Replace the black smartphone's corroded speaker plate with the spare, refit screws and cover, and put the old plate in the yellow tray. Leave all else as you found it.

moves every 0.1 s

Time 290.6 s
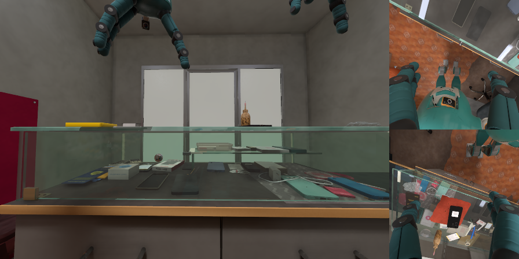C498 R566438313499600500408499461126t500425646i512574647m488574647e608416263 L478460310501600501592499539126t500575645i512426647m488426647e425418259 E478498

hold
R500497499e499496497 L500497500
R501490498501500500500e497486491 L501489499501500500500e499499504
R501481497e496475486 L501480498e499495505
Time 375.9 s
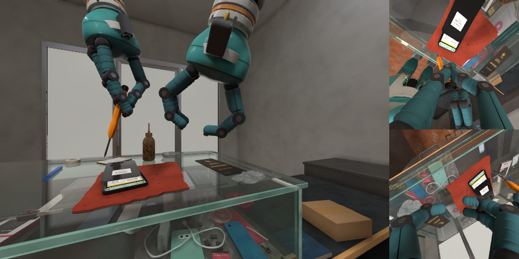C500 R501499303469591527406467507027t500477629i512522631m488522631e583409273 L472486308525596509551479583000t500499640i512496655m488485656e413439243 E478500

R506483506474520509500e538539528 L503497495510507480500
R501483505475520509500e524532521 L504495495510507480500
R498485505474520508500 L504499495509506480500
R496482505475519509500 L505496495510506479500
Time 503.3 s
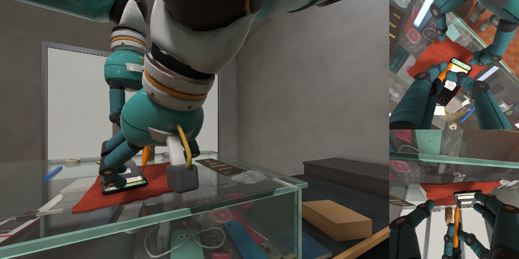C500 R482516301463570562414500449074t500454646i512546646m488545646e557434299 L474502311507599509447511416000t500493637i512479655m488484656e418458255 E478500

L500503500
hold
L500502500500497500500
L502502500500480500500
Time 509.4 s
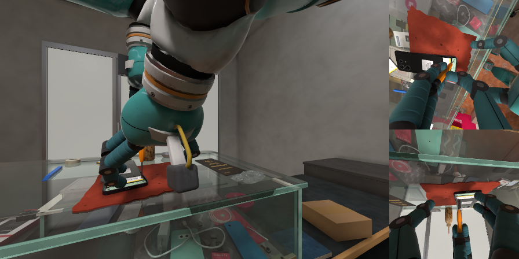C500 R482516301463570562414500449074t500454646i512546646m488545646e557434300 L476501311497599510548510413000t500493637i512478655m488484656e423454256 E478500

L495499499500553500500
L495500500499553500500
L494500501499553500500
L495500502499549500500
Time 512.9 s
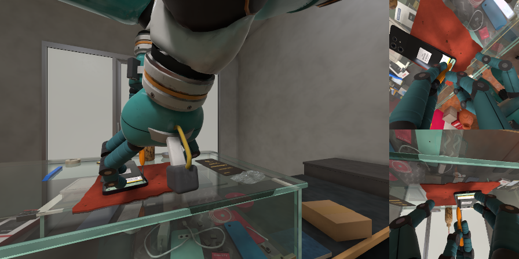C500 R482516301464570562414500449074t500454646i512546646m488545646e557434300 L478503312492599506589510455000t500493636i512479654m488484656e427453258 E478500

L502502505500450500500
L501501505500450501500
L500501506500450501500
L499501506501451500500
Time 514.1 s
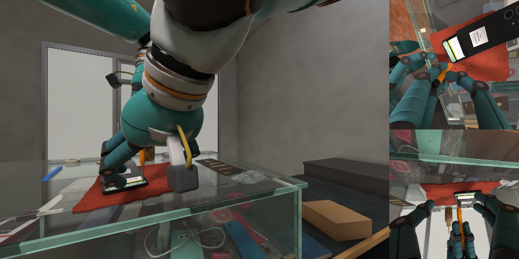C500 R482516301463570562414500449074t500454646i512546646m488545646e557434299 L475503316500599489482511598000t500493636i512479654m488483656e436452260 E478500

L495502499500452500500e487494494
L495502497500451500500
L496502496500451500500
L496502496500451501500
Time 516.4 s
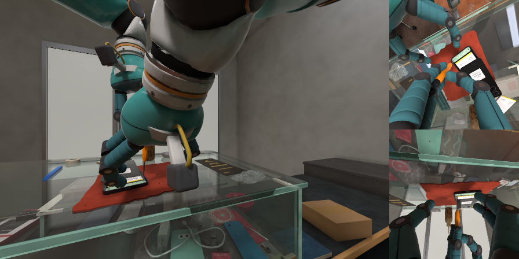C500 R482515302464570562414500450074t500454646i512546646m488545646e557434300 L472500314510599496402511517000t500492636i512478655m488484656e425444253 E478500

R521494513497505501500e527494497 L499493515500544500500
R525493515496506501500 L503494514500552500500
R525493515496506501500 L505496509500553500500
R524491515496506501500 L506495506500554500500
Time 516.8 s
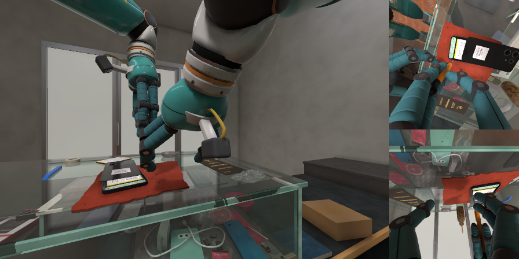C500 R493512308468572561409496458074t500454646i512546646m488545646e570432298 L473497319505599490442511581000t500493637i512478655m488484656e434448258 E478500

R524492514496507501500 L507495505500554500500
R524493515496507501500 L509496503500554500500
R524493515496506501500 L509497502500553500500
R524493515496506501500 L508498500500553500500
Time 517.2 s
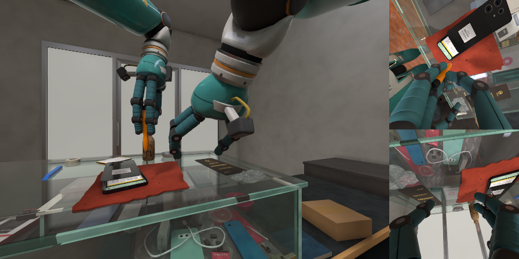C500 R503508315473576559406492467074t500454646i512546646m488545646e585433295 L477496320496599490519511598000t500493636i512478655m488484656e443449261 E478500

R524492515496507501500e527499488 L508498499500554499500
R524492515496507501500 L508498497500553500500
R522492513497506501500 L508499496500553500500
R514497508 L507501496499553500500
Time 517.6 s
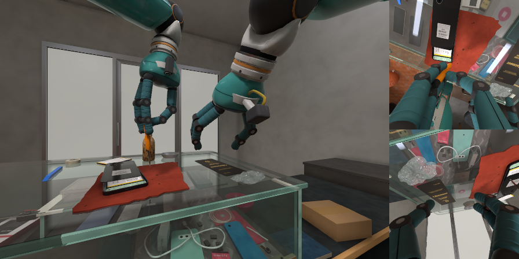C500 R513506321477578558403489477074t500454646i512546646m488545646e597434291 L480496319490599496583511554000t500493636i512478655m488484656e444449261 E478500

L506500495499553500500
L504499494499553499500
L503499494499553499500
R500500500 L503500494500553500500
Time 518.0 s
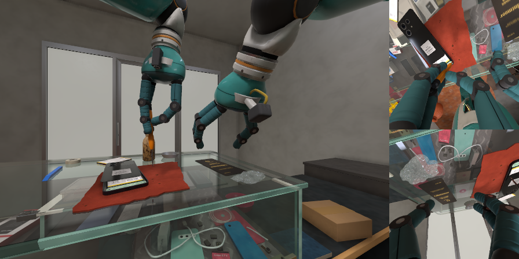C500 R513505322478578558403490477074t500454646i512546646m488545646e598434290 L482495317490599504597511477000t500493636i512478655m488484656e440449260 E478500

R499501499498502500500 L503501493500553500500
R494503495493511501500 L501502494499553499500
R487505491488520503500 L499502494500549498500
R484506489486524504500 L492504491508530491500
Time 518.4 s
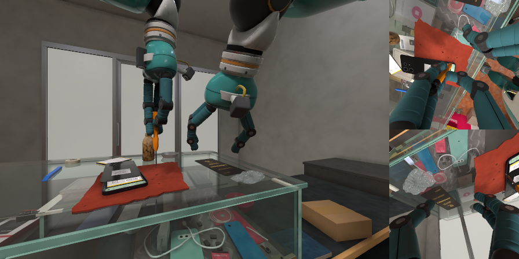C500 R510507319486585551401485498074t500454646i512545646m488545646e591432292 L483496314498599512557511419000t500493637i512478655m488484656e431451258 E478500

R484506489485524504500 L486506486515510481500
R484506488485525504500e470495507 L483509483518500475500e424525465
R484506488485525504500e472496505 L483512483518498474500
R485506489485525504500 L485516483518498473500
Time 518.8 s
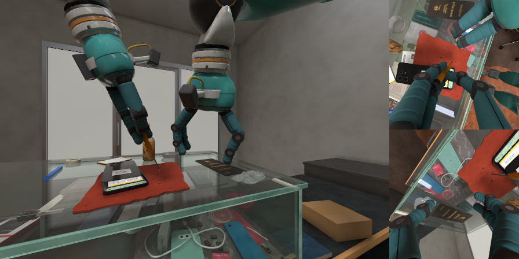C500 R504510313498594534409484539074t500454646i512545646m488545646e578430296 L476500308532587538559513421000t500493636i512478655m488484656e402461245 E478500

R486507490485525504500 L488520484518499473500
R486507490484525504500 L489523485518499474500
R485507489484525504500 L491524486518499474500
R485507489485525504500 L494524488516499476500
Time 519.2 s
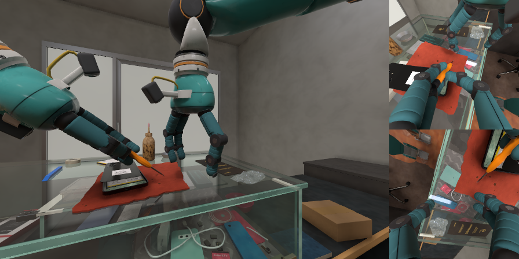C500 R498514308502599511432493573074t500454646i512545646m488545646e570433299 L473509302559556558565510425000t500493636i512478655m488484656e382482222 E478500

R487507490486524504500 L497522491513499480500
R492504494491515503500e495503502 L499518494510499485500
R498502498496505501500 L500513496507500490500
L500506498504500495500
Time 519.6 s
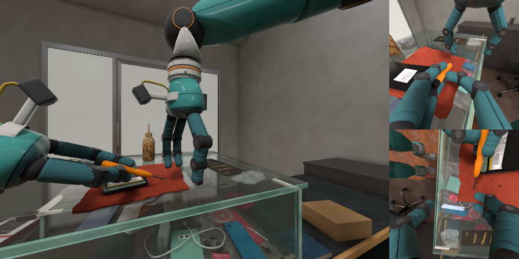C500 R495515305500600499447501585074t500454646i512545646m488545646e568435300 L472515299568535565567507426000t500493636i512478655m488484656e379498209 E478500

R500501500500500500500 L500503499
R500500501
hold
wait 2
R500503500 L500502500
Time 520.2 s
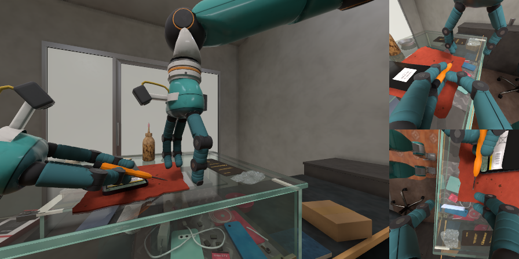C500 R495515305500600500447500585074t500454646i512545646m488545646e568435300 L472515299568534565568507427000t500493637i512478655m488484656e379499209 E478500

R500506499 L500503501
R500508499 L500504501
R499507499 L500503500
R500507499 L500503500
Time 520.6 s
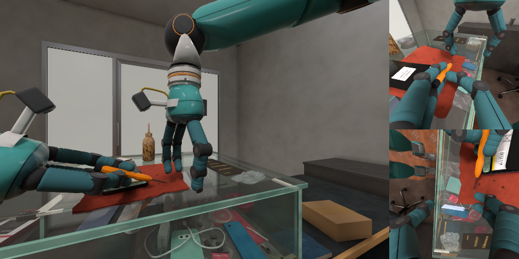C500 R495518305500600500447500585074t500454646i512545646m488545646e567437301 L472517299567534565568507427000t500493636i512478655m488484656e379500208 E478500

R500507499 L500502500
hold
hold
R500500500
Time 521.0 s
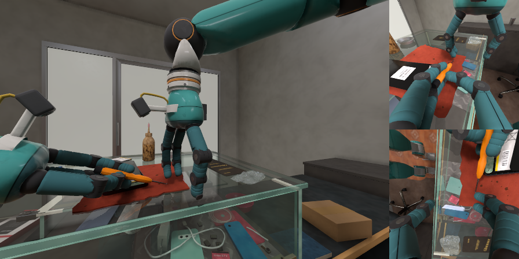C500 R495520304500600500447500585074t500454646i512545646m488545646e567437301 L472517300567534565568507427000t500493636i512478655m488484656e379500208 E478500

hold
hold
hold
R500503500
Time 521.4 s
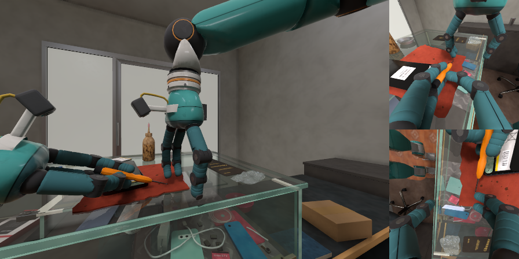C500 R495520304500600500447500585074t500454646i512545646m488545646e567437301 L472517300567534565568507427000t500493637i512478655m488484656e379500208 E478500

R499506500
R499506500
R499504500
R500503500
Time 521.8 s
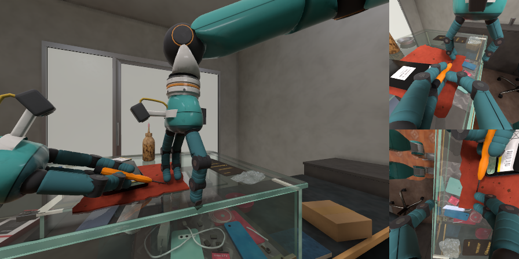C500 R494522304500600500447500585074t500454646i512545646m488545646e566438302 L472517300567534565568507427000t500493636i512478655m488484656e379500208 E478500

R500502500
R500502500
R500503500
hold
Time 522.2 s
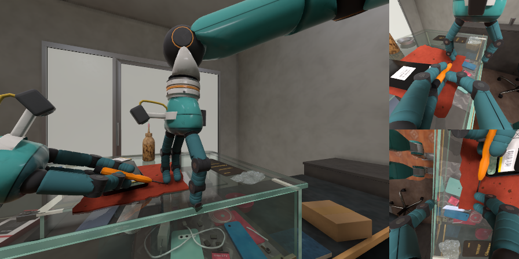C500 R494523304500600500447500585074t500454646i512545646m488545646e566439302 L472517300567534565568507427000t500493636i512478655m488484656e379500208 E478500

hold
Ri500500501
hold
hold
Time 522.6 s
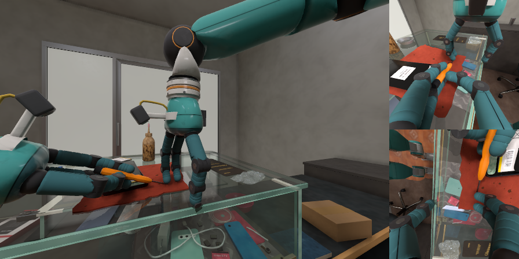C500 R494523305499600500447499585074t500454646i512545646m488545646e566439302 L472517300567534565568507427000t500493636i512478655m488484656e379500208 E478500

hold
L498499499
L497499498
L496499498
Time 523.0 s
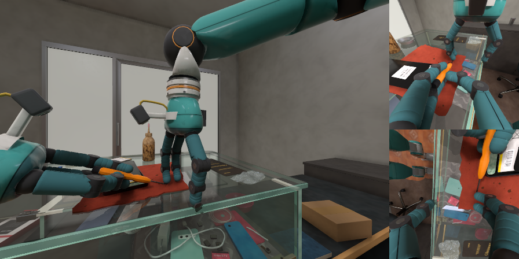C500 R494523305499600500447499585074t500454646i512545646m488545646e566439302 L471517299567534565568507427000t500493637i512478655m488484656e379500208 E478500

L496499498
L496496498
L496494498
R501501500
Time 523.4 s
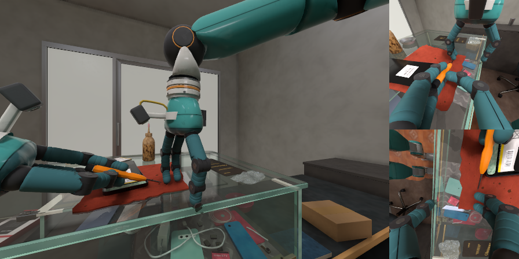C500 R494523305499600500447499585074t500454646i512545646m488545646e566439302 L469516298567534566568507427000t500493636i512478655m488484656e378497206 E478500

R501499500 L499499499
R501496500
R501492501
R501489501
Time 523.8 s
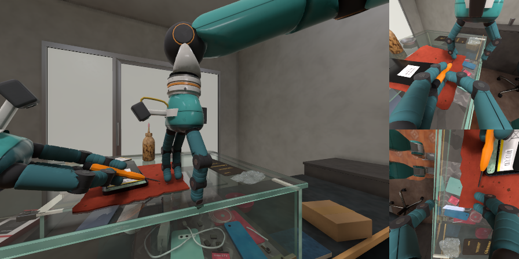C500 R495521305500600500447500585074t500454646i512546647m488545646e567438302 L469515298567534565568507427000t500492636i512478655m488484656e378497206 E478500

R502488501
hold
R501498500
R500500500
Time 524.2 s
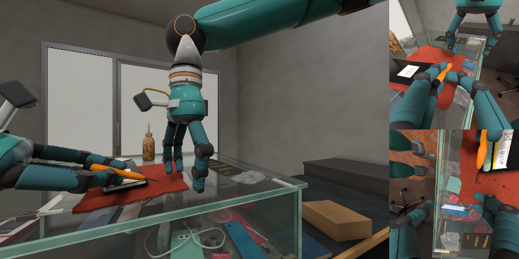C500 R495518305500600500447500585074t500454646i512546647m488545646e568437301 L469515298567534565568507427000t500493637i512478655m488485656e378497206 E478500

hold
hold
hold
R505499497506489498500e501492496 L499495501498500503500
R510497493513479497500e503486492 L498490501495500506500e498478508
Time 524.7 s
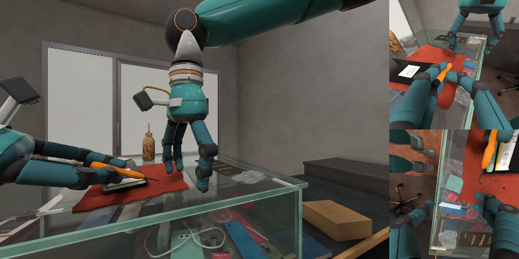C500 R497517304501600506437496578074t500454646i512546647m488545646e568435300 L469514298567537565567507426000t500493637i512478655m488485656e378495206 E478500

R512496492516475496500e506485491 L496485500494501509500
R513496492515475496500 L496483500492501511500
R513498492515475496500 L495482501489501514500
R512497494514476496500 L495479503488501517500
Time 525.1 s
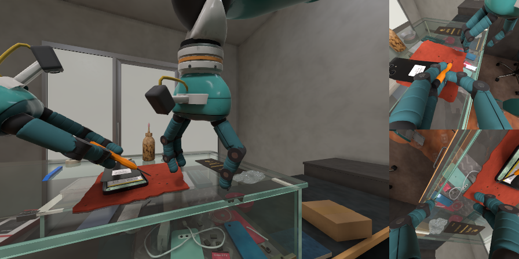C500 R502516301499596530413485546074t500454646i512546647m488545646e571430297 L467507298558557557565509424000t500493636i512478655m488485656e378482212 E478500

R507498496508485497500 L496480503487501518500
L498482503487501519500
L498484505487501519500
L498486506487501518500
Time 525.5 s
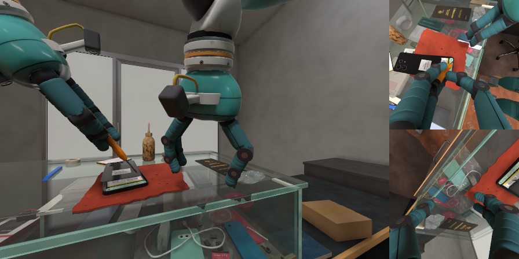C500 R503515301498594534409485538074t500454646i512546647m488545646e572429296 L465500300540581543561511421000t500493636i512478655m488485656e385467225 E478500

L499489505487501518500
R499500500501499500500 L501491505487501519500
R490501498505492499500 L502494506487501519500
R480501495509485498500 L501496507487500519500
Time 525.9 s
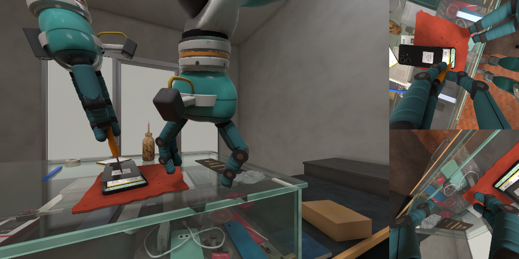C500 R500515301496592538406484530074t500454646i512545647m488545646e570429296 L465497302516596524556511418000t500493637i512478655m488485656e397456239 E478500

R475500494511482497500e471493497 L501500507487500519500
R474500494512481497500e469493495 L501503506488504518500
R475501494512481497500 L499504503494522511500
R475501494511481498500 L497503500498540504500
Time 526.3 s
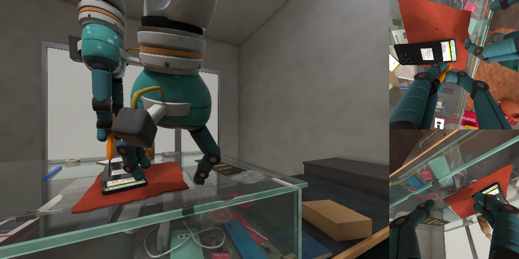C500 R489515298487585551401486499074t500454646i512545647m488545646e557426294 L465498303498599510534510407000t500493636i512478655m488485656e410452248 E478500

R474500494511481498500 L494503498500548500500e490508495
R474500494512481497500 L494503499500550499500e490508495
R475500495512480497500 L495503501500551500500
R476502495511481497500 L495504502500547500500
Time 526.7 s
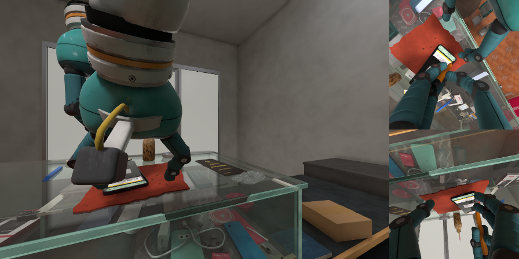C500 R478516296474576559405492468074t500454646i512545647m488545646e547426293 L463500303506599509462511408000t500493636i512478655m488485656e407456247 E478500

R476501495511481497500 L497503502500529500500
R477500496511482498500 L499503500500510500500
R486500497507489499500
hold
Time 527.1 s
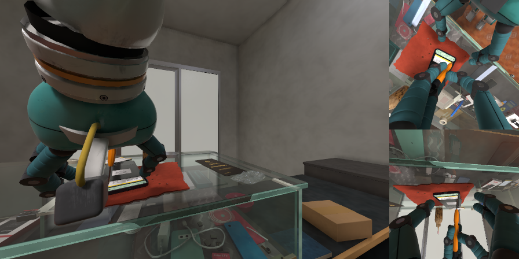C500 R470516294464569562414500449074t500454646i512545647m488545646e540427291 L462501303507599508447511416000t500493637i512478655m488485656e406458247 E478500

R500500500
hold
hold
L501502500
L502503500
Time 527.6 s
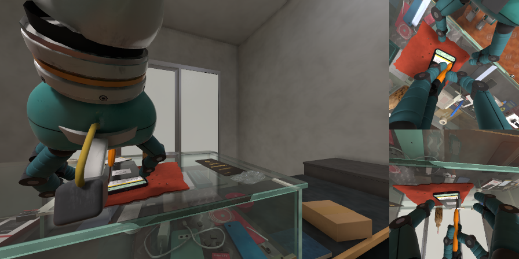C500 R470516294463569562414500450074t500454646i512545647m488545646e540427291 L462501303507599508447511416000t500493637i512478655m488485656e406458247 E478500

L502503500
L500502500
L500502500
L500502500
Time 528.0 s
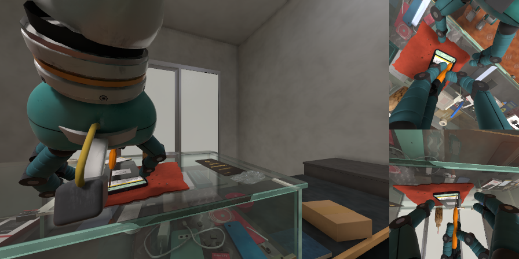C500 R470516294463569562414500450074t500454646i512545647m488545646e540427291 L462502303507599508447511416000t500493636i512478655m488485656e406459247 E478500

L500503500
L500503500
L500502500
L500503500
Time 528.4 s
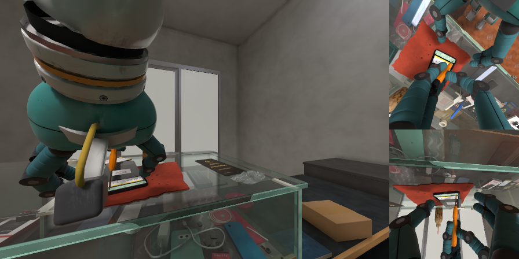C500 R470516294463569562414500450074t500454646i512545647m488545646e540427291 L463503303507599508447511416000t500492636i512478655m488485656e406459247 E478500

hold
hold
hold
hold
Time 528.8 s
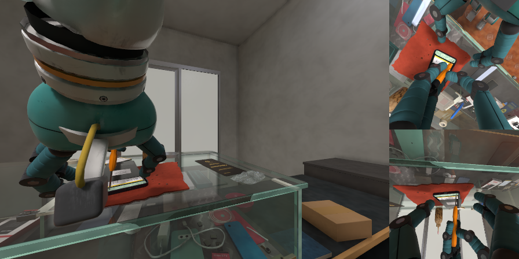C500 R470516294464569562414500450074t500454646i512545647m488545646e540427291 L463503303507599509447511416000t500493636i512478655m488485656e406459247 E478500

hold
L502502499499480500500
L504502498500459500500
L505502499500451500500
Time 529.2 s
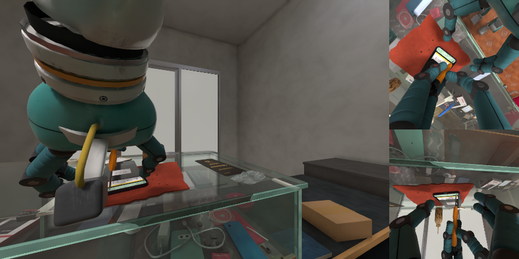C500 R470516294464569562414500450074t500454646i512545647m488545646e540427291 L463503303505599510473511404000t500493636i512478655m488484656e406458247 E478500

L505502500500450500500
L506502501500450501500
L506502501500451501500e512489505
L505502502500450500500e513489505
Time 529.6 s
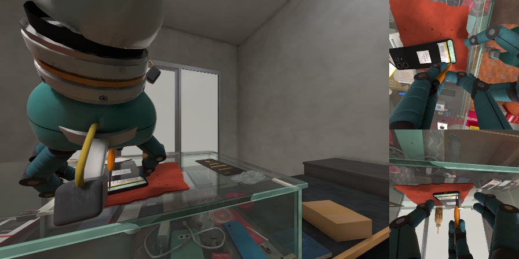C500 R470516294464569562414500450074t500454646i512545647m488545646e540427291 L465503303497599510544511411000t500492636i512478655m488484656e411454249 E478500

L504502504500450500500
L503502505500451500500
L503502505500451500500
L502502505500450500500
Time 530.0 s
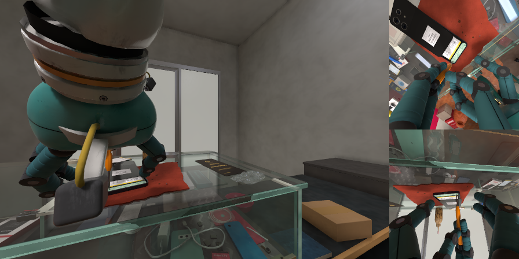C500 R470516294464569562414500450074t500454646i512545647m488545646e540427291 L467503305491599505593510464000t500492636i512478655m488484656e417451252 E478500

L501502506501451500500
L500502506501451501500
L499501505500451501500
L497501505500450500500
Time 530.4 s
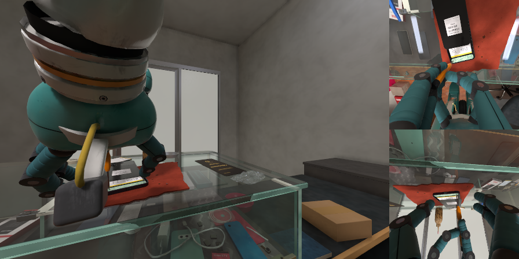C500 R470516294464569562414500450074t500454646i512545647m488545646e540427291 L467503307489599498593511535000t500493636i512479654m488484656e422450254 E478500

L497501505501450500500
L496501504501450500500
L495501503500451500500e502495499
L495501503500450500500
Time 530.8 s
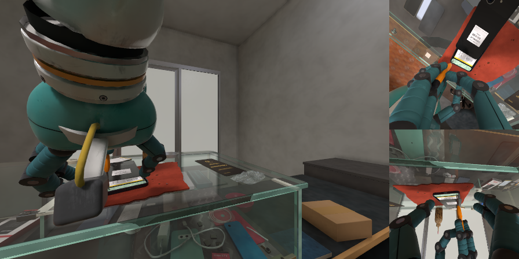C500 R470516294463569562414500450074t500454646i512545647m488545646e540427291 L465503308494599491545511589000t500493636i512479654m488484656e423448254 E478500

L495501501500451501500
L494501500500451501500
L494501500501451500500
L495501498501451500500
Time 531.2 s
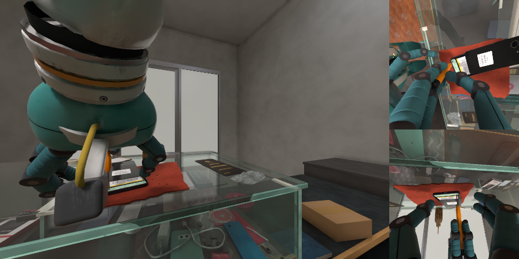C500 R470516294463569562414500450074t500454646i512545647m488545646e540427291 L463503308501599489474510596000t500492636i512479654m488484656e421447252 E478500

L495502497500451500500
L496502497500451500500
L497501496500451501500
L497502495500452501500
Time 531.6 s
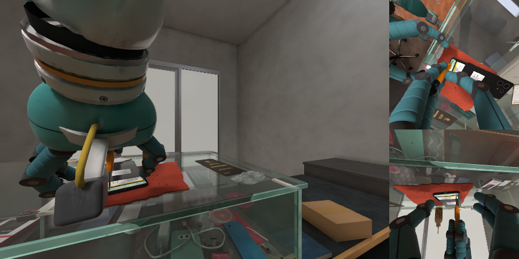C500 R470516294463569562414500450074t500454646i512545647m488545646e540427291 L461503307508599493416510553000t500493636i512479654m488484656e416444248 E478500

L498502495500455500500
L499502497500471500500
hold
hold
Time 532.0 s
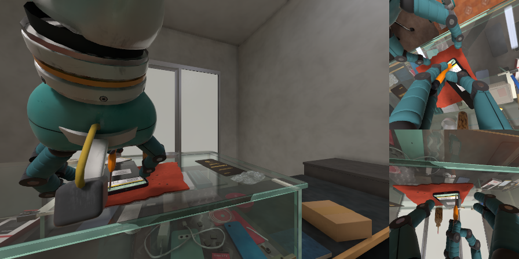C500 R470516294463569562414500450074t500454646i512545647m488545646e540427291 L461503306510599497401511512000t500493636i512480654m488483656e414441245 E478500

hold
L500498500
L500494500500504500500
L501494503500524500500e506500505
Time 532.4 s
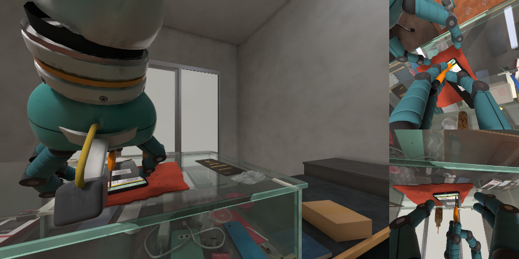C500 R470516294464569562414500450074t500454646i512545647m488545646e540427291 L461502306510599497402511514000t500493636i512479654m488484656e414441245 E478500

Re499497498 L502497505500546500500e510506510
L503500505500555500500
L504498505500557500500
L505501504499557500500
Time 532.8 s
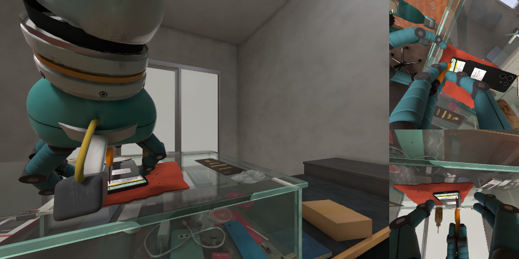C500 R470515294463569562414500450074t500454646i512545647m488545646e540426290 L462501308505599491438510578000t500493636i512479654m488484656e418444250 E478500

L506500503500557499500
L506500502500557499500
L506500500500558500500
L506500499500557500500
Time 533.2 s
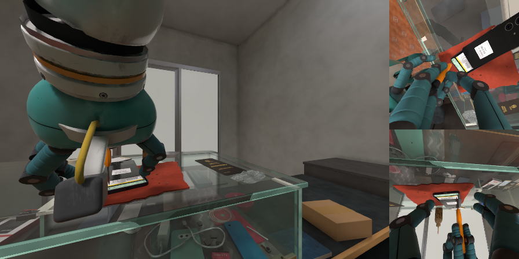C500 R470515294464569562414500450074t500454646i512545647m488545646e540426290 L464501309496599490520510597000t500493637i512479654m488484656e423447254 E478500

L506500497500556500500
L505500496500557500500e499500499
L503500495499557500500e496499497
L502500495499557500500
